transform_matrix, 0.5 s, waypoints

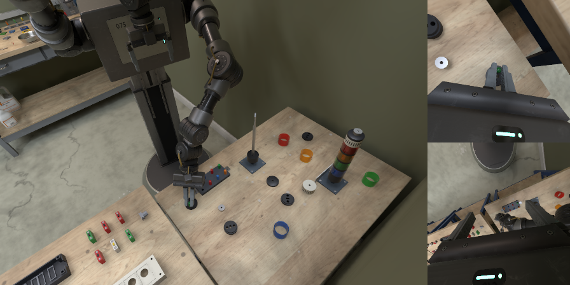R 316 -11 458, 0 0 -100, 0 100 0, 110. L 620 -76 39, 44 -32 -84, -58 -82 0, 11. Base. Camera 1101 -134 862, -63 24 -73, 44 90 -8
right matrix: -1.000 0.000 -0.001 0.316 0.000 1.000 0.000 -0.011 0.001 0.000 -1.000 0.458; gripper: 0.110
left matrix: 0.686 -0.576 0.444 0.620 -0.480 -0.818 -0.318 -0.076 0.546 0.005 -0.838 0.039; gripper: 0.011
base: 0.000 0.000 0.000

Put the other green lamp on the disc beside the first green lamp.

left matrix: 0.686 -0.576 0.444 0.618 -0.480 -0.818 -0.318 -0.074 0.546 0.005 -0.838 0.044; gripper: 0.026
